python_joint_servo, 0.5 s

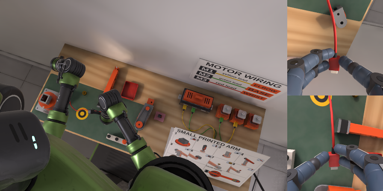R joints -55 -4 97 24 -106 34, 259 121 155, 18 31 -93, 91 31 28, 10, tips 0 -17 144, 12 7 146, -12 12 146. L joints 12 -17 110 -57 -80 -78, 380 413 200, 25 32 -91, -25 93 26, 10, tips 0 14 145, 12 -10 146, -12 -16 146. Torso joints 816. Base. Camera 117 -157 1285, 25 12 -96, 41 -91 -1
right.servo_j([-0.966, -0.066, 1.693, 0.421, -1.845, 0.596])
right.gripper.move(0.010)
right.move_thumb(0.000, -0.017, 0.144)
right.move_index(0.012, 0.007, 0.146)
right.move_middle(-0.012, 0.012, 0.146)
left.servo_j([0.202, -0.303, 1.917, -0.990, -1.397, -1.356])
left.gripper.move(0.010)
left.move_thumb(0.000, 0.014, 0.145)
left.move_index(0.012, -0.010, 0.146)
left.move_middle(-0.012, -0.016, 0.146)
torso.move(0.816)
base.move(0.000, 0.000, 0.000)

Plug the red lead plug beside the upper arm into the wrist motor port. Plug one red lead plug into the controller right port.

right.servo_j([-1.009, -0.148, 2.004, 0.159, -1.813, 0.207])
right.gripper.move(0.000)
right.move_thumb(0.000, -0.007, 0.141)
right.move_index(0.012, 0.000, 0.143)
right.move_middle(-0.012, 0.004, 0.143)
left.servo_j([-0.074, -0.468, 2.129, -1.300, -1.590, -1.221])
left.gripper.move(0.000)
left.move_thumb(0.000, 0.004, 0.141)
left.move_index(0.012, -0.001, 0.143)
left.move_middle(-0.012, -0.007, 0.144)
